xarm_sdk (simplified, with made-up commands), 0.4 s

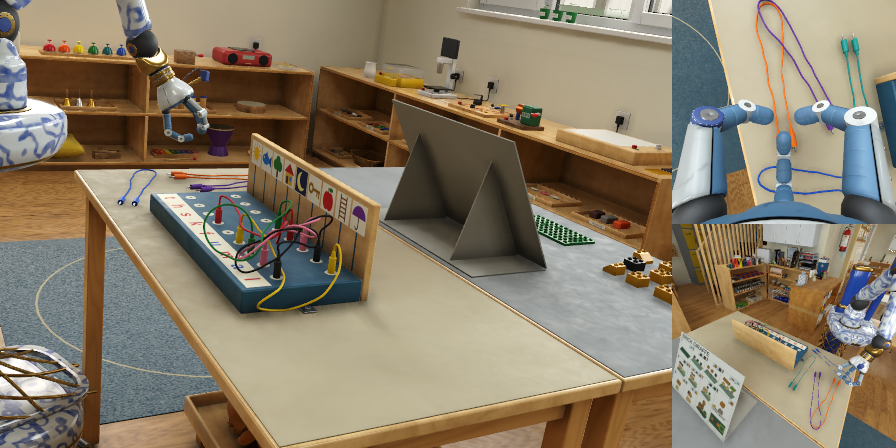R 537 -83 844, 39 -44 -81, -83 -54 -11, 27, tips 0 -21 132, 18 11 132, -19 11 132. Base. Camera -654 -1544 1244, 73 61 -30, 66 -74 12
arm.set_servo_cartesian([536.7, -83.2, 844.0, -172.1, -35.6, -61.7])
arm.set_gripper_position(159)
arm.move_thumb(0.0, -21.3, 132.5)
arm.move_index(18.1, 11.0, 132.4)
arm.move_middle(-18.6, 10.6, 132.4)
base.move(0.0, 0.0, 0.0)

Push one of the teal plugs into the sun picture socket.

arm.set_servo_cartesian([547.6, -153.6, 825.8, -152.6, -24.4, -88.5])
arm.set_gripper_position(162)
arm.move_thumb(0.0, -20.7, 133.0)
arm.move_index(17.9, 10.9, 132.3)
arm.move_middle(-18.0, 10.4, 132.7)
